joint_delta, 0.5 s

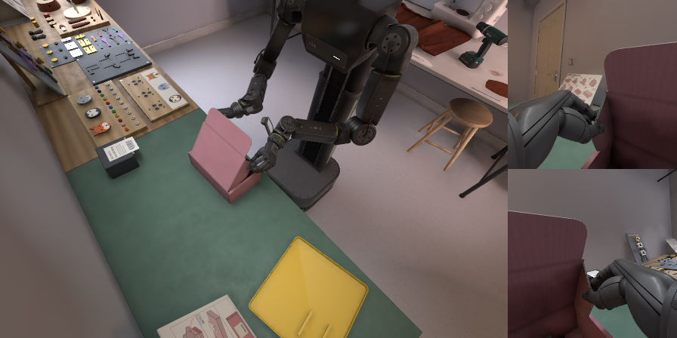R joints 14 14 -37 98 -51 -57 120, 596 -112 923, 82 26 -52, 50 -76 41, 0, tips 18 37 104, 17 52 108, 4 43 104, -10 40 101, -23 41 92. L joints 15 14 -39 98 -51 -60 122, 595 111 923, 82 -25 -52, -49 -77 -41, 0, tips 18 -33 104, 20 -48 107, 4 -41 103, -10 -41 102, -23 -40 92. Torso joints 764. Base. Camera 935 465 1629, -40 -40 -83, -74 67 4

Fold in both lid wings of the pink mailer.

R473505491463381546613500t489514492i500481493m499498499r500499500l500501500 L475502488464388535604500t494483493i496520492m500500500r500501500l499499500 B500500500
